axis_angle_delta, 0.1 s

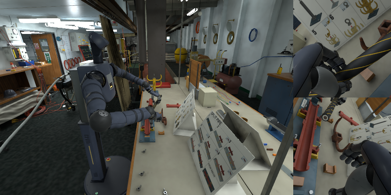R 446 -154 149, 7 19 -98, 34 92 21, 63, tips 15 8 125, 21 86 125, 4 86 125, -13 86 122, -28 88 109. L 485 302 115, 8 -8 -99, -94 33 -10, 21, tips 15 -28 124, 22 -65 126, 5 -64 126, -12 -64 122, -26 -59 109. Base. Camera 422 -1035 708, -3 93 -37, 100 1 -3

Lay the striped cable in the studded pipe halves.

right position: -0.1 -0.1 0.1; rotation: 0.52 -0.85 -0.03 0.1; gripper: 6.3; thumb: 0.0 0.0 0.0; index: 0.0 -0.1 0.0; middle: 0.0 0.0 0.0; ring: 0.0 0.0 0.0; little: 0.0 0.1 0.0
left position: -2.2 -4.9 0.4; rotation: -0.27 -0.84 0.47 6.3; gripper: 0.6; thumb: 0.0 -2.8 -1.1; index: -0.1 1.5 -0.6; middle: 0.0 1.0 -0.4; ring: 0.0 0.5 -0.1; little: 0.0 0.1 0.0
base: 0.0 0.0 0.0
